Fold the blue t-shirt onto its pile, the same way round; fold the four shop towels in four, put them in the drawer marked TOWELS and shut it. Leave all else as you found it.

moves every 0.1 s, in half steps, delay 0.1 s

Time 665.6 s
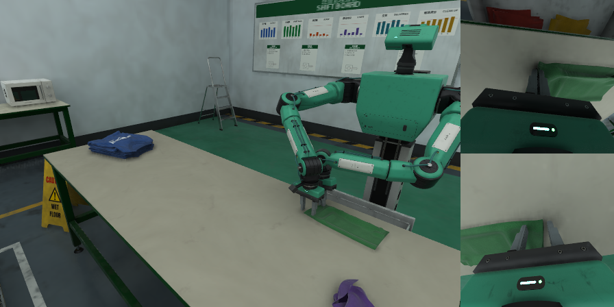C522 R587665487509599506434501575042e574567566 L607668500507597479566479428002e688612475

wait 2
R501506501
R501512501
hold
R503500500
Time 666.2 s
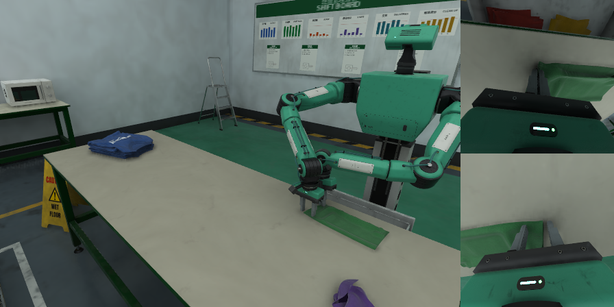C522 R587666487509599506434501575042e574568566 L607668500507597479566479428002e688612475

R503500500
hold
R503500500500500500494
R504500499
R506502497500500500490
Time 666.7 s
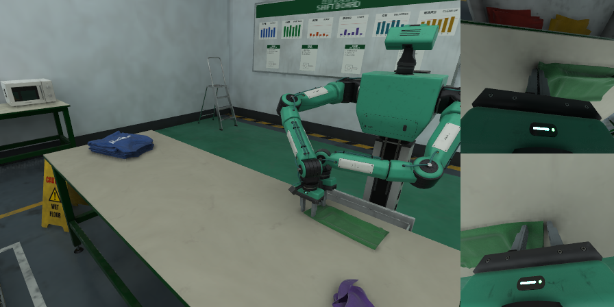C522 R587666487509599506434502575030e574568566 L607668500507597479566479428002e688612475

R507502496
R507502496500500500492
R507502496
R506502494500500500495
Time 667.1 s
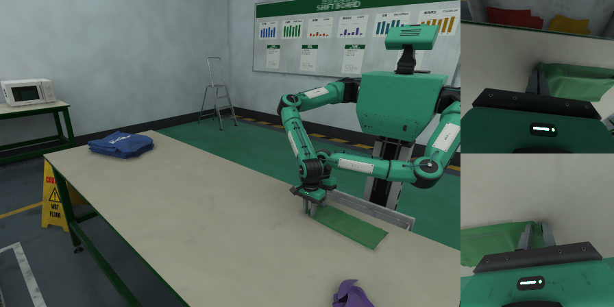C522 R588666486509599505434502575017e575568565 L607668500507597479566479428002e688612475

R506502494
R507502496499500499493
R507502496
R506502497499500499497
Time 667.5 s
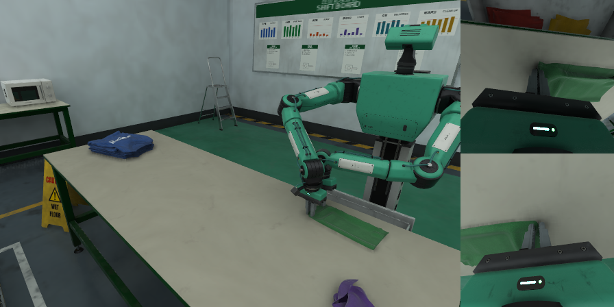C522 R589666485510599504434503575010e575569565 L607668500507597479566479428002e688612475

R507502496
R507502496499502499500
hold
R501500499499500499500
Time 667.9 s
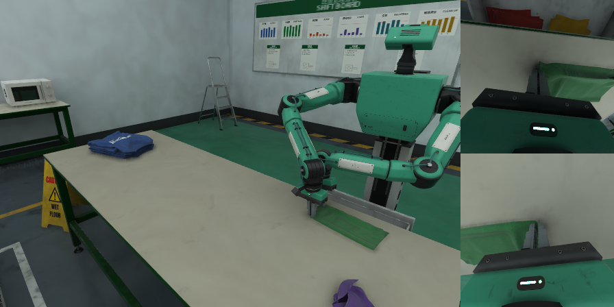C522 R590666484511599503434505575005e575569564 L607668500507597479566479428002e688612475

hold
R500502500499500499495
hold
hold
